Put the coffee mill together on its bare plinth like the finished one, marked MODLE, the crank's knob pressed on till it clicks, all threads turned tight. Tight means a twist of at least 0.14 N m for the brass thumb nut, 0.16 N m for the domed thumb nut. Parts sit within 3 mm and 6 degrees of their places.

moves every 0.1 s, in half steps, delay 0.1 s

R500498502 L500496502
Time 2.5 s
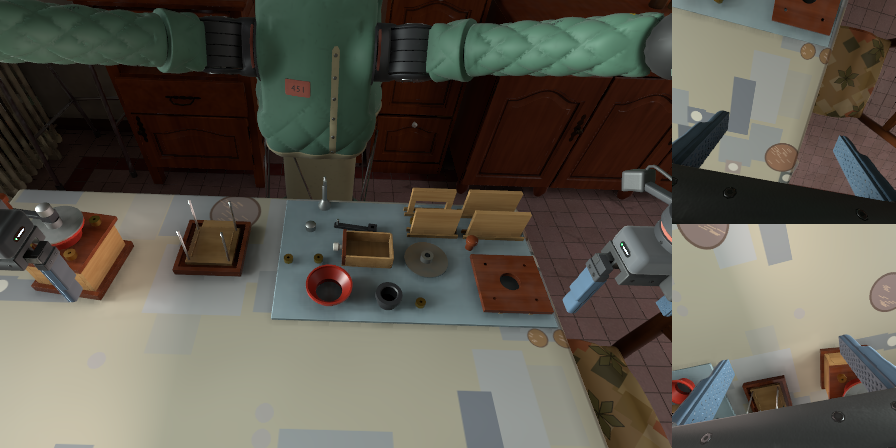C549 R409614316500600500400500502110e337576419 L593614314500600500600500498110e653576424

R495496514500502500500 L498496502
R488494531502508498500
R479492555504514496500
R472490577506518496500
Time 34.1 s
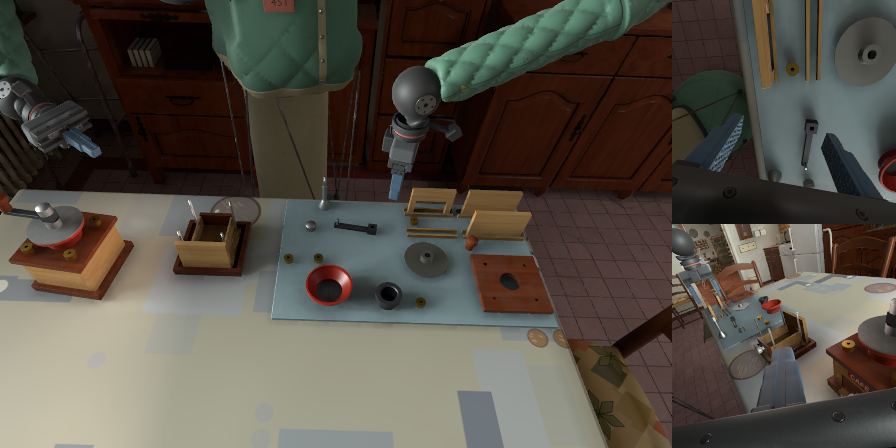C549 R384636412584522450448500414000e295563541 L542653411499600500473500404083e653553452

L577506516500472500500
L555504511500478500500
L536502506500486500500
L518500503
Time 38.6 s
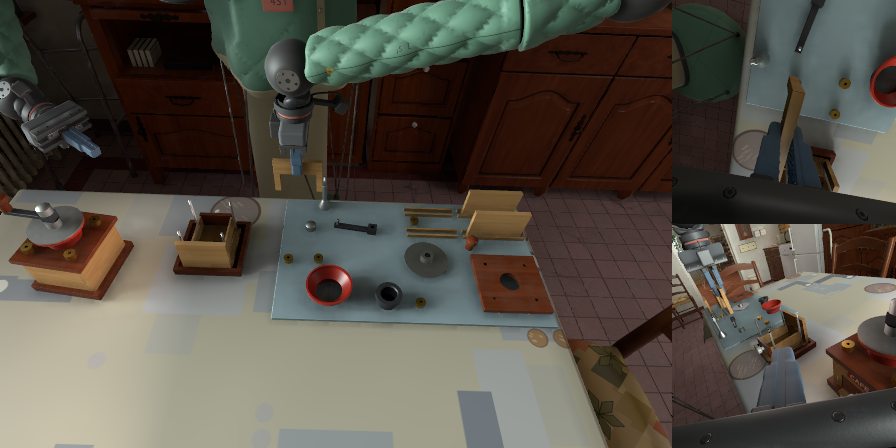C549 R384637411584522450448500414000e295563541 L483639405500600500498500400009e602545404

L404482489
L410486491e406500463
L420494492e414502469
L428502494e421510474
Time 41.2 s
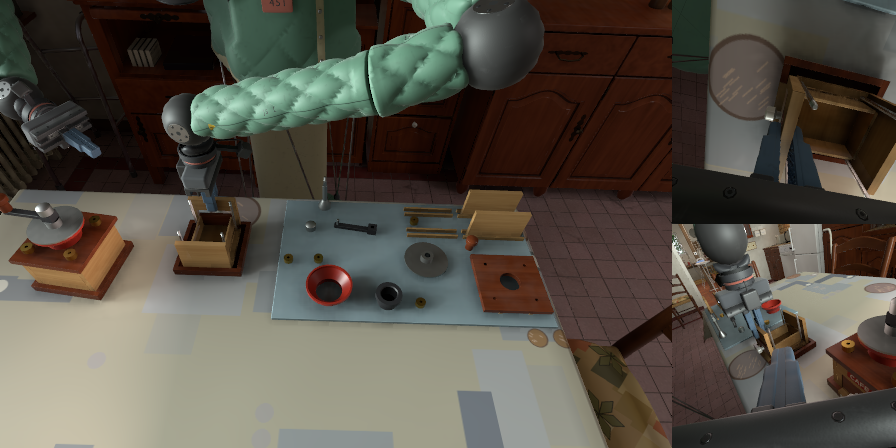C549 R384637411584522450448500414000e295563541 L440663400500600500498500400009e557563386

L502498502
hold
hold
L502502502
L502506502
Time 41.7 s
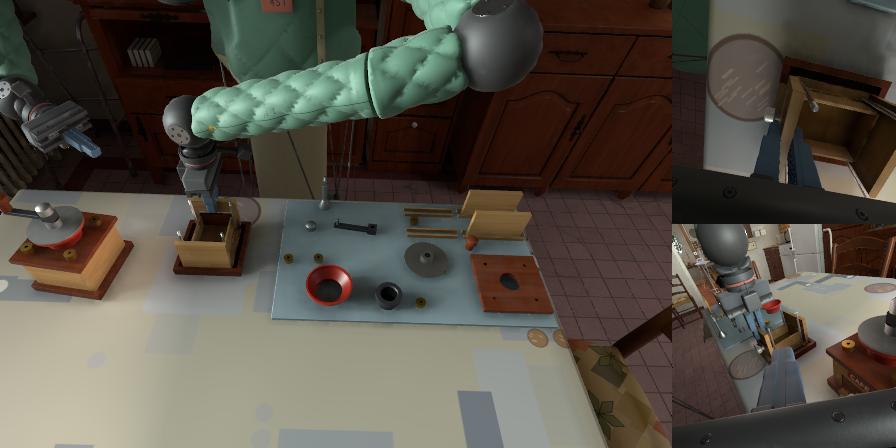C549 R384637411584522450448500414000e295563541 L440663400500600500498500400009e557563386

L502508502
L502508502
L500508502
hold
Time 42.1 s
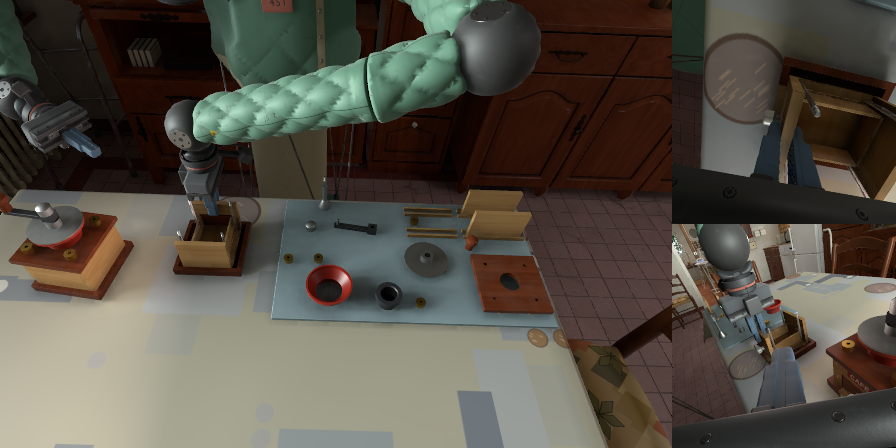C549 R384637411584522450448500414000e295563541 L440666400500600500498500400009e557565386

L502498502
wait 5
L500498502500500500527
L500498504
hold
L502496502
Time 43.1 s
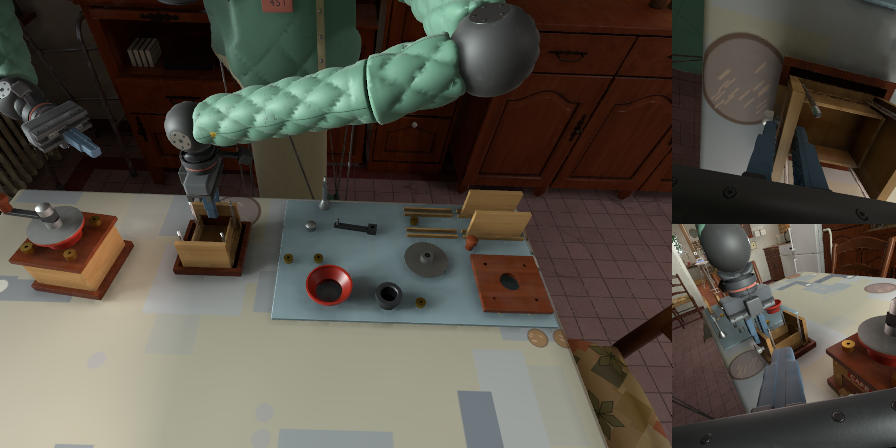C549 R384637411584522450448500414000e295563541 L440666400500600500498500400028e557565386

hold
L504484502
L506464502500502500500
L512448503
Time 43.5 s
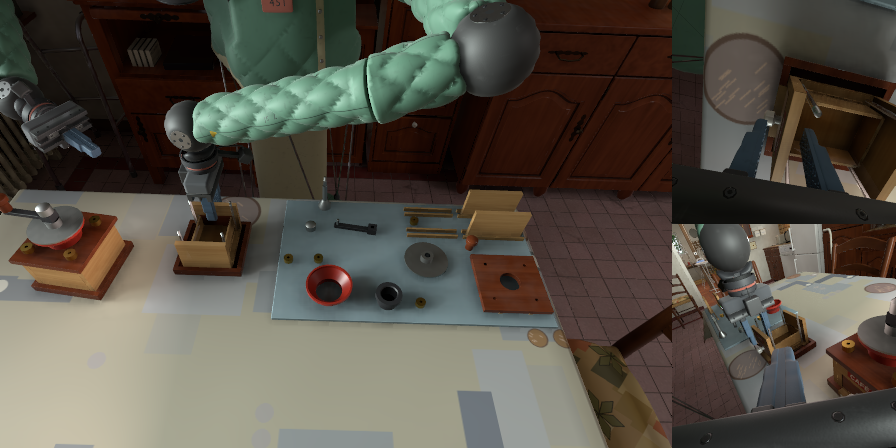C549 R384637411584522450448500414000e295563541 L440665400500600500498500400036e557564386

L518440503
L528444506
L540448506
L550454507e539466514
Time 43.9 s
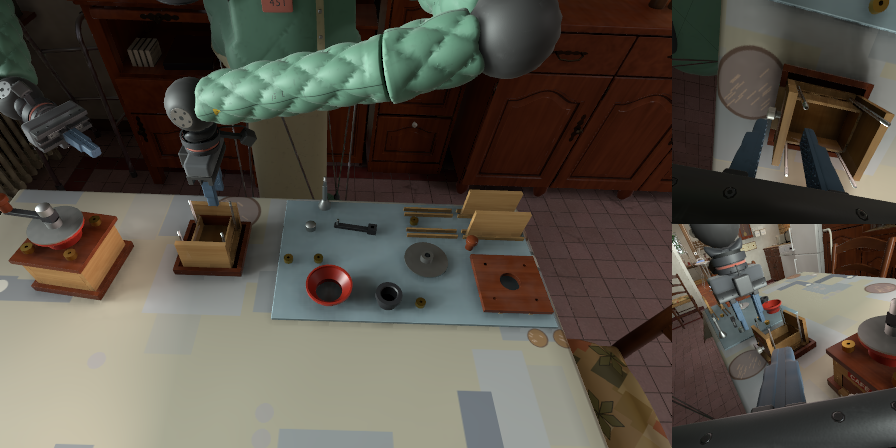C549 R384637411584522450448500414000e295563541 L444653400500600500497500400036e563558387

L560462507
L568472508
L578480510
L588486511
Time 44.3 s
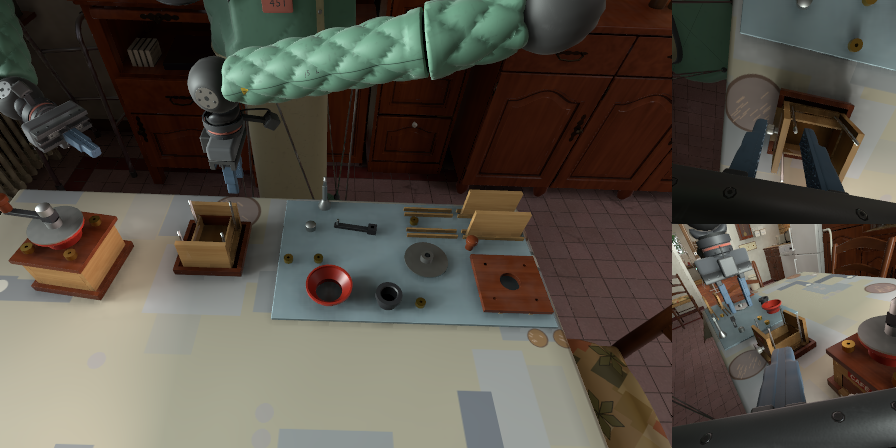C549 R384637411584522450448500414000e295563541 L456645401500600500497500400036e576551392

L598494511e584486537
L606500512e592490543
L608504512e595498549
L612506512
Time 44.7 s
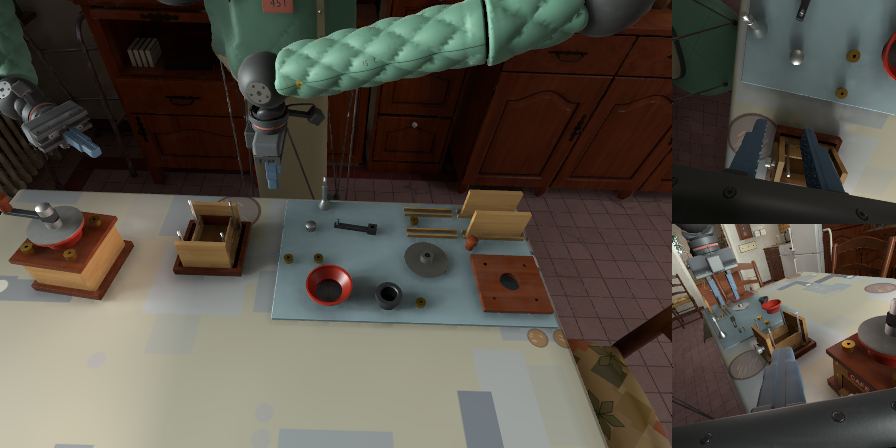C549 R384636411584522450448500414000e295563542 L477644403499600500497500400036e597548400

L614508512
L612506512
L612506512e594500575
L612506512e590498581
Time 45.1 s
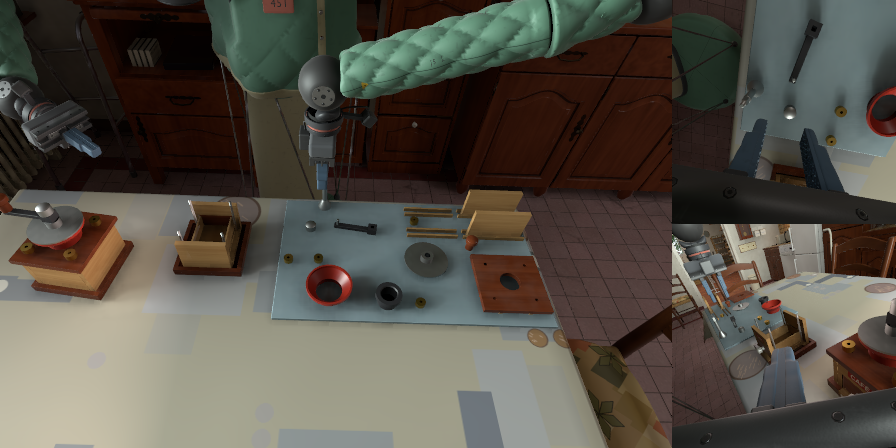C549 R384636412584522450448500414000e295563542 L501646405499600500497500400036e620550415

L612508512e587502587
L612508512e585508593
L614506512500498498500e585508601
L614508512e576510604
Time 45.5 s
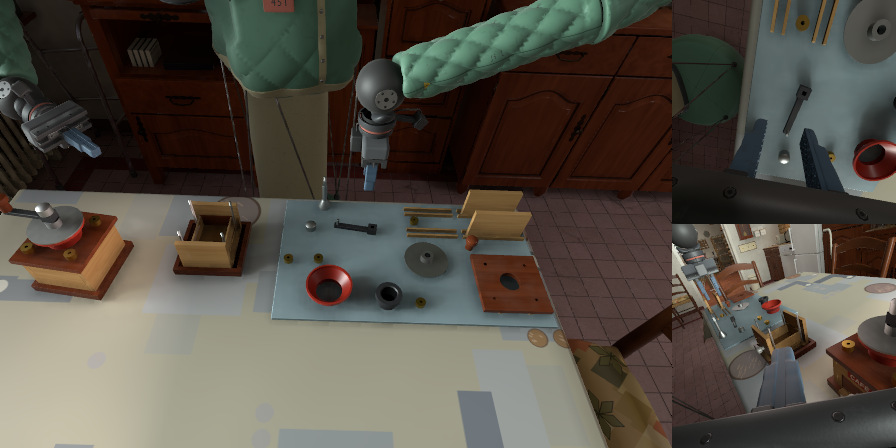C549 R384636411584522450448500414000e295563541 L526648408499600500497500400036e641550435

L614508512e570510608
L610506512e564512610
L610508512e558514611
L612508512e552518615
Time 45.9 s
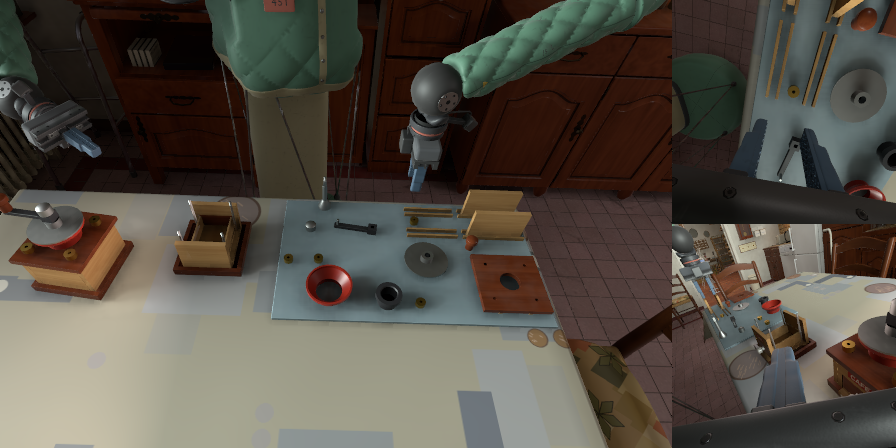C549 R384636412583522450448500414000e295563541 L550650410500600500498500400036e657552460

L612506512e544520615
L614508512e540522616
L610506512
L602506509e526538604
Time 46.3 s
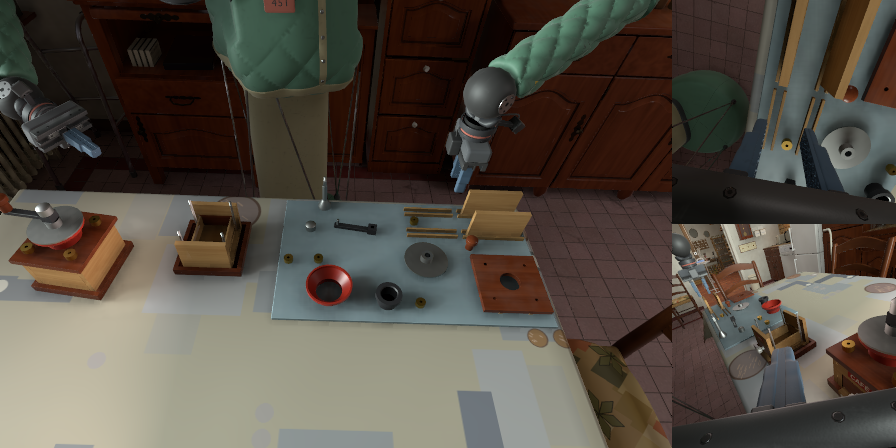C549 R384636412584522450448500414000e295564541 L575652412500600500498500400036e668557487

L586506509
L568504508
L544500504
L524500503
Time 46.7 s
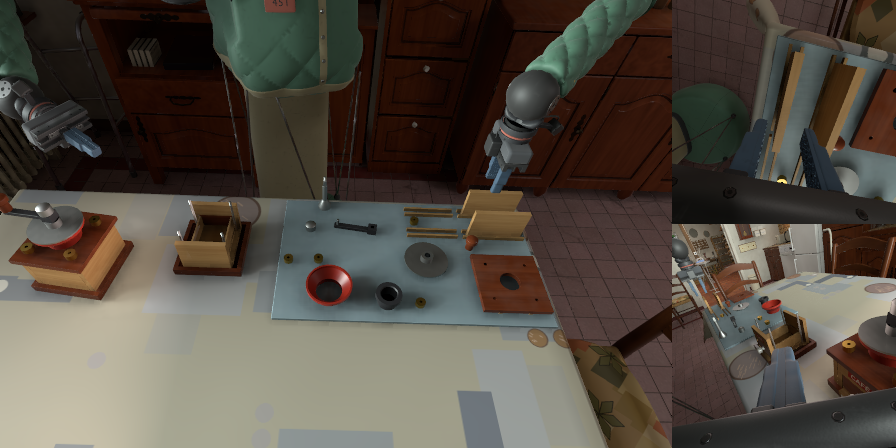C549 R384636412583522450448500414000e295564541 L594654414500600500498500400036e672564506

hold
hold
hold
hold
